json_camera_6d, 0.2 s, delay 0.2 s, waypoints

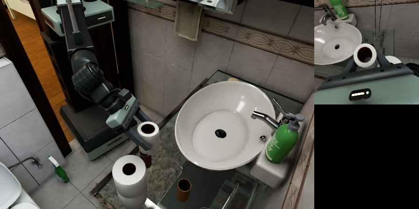R -21 104 665, 64 68 37, -30 66 -69, 61. Camera 809, 1 -72 -69
{"arm": {"position": [-0.021, 0.104, 0.665], "rotation": [0.710, -0.323, -0.626, -0.304, 0.661, -0.686], "gripper": 0.061}}

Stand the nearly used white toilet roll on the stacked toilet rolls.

{"arm": {"position": [-0.071, 0.149, 0.625], "rotation": [0.659, -0.214, -0.721, -0.494, 0.600, -0.629], "gripper": 0.059}}
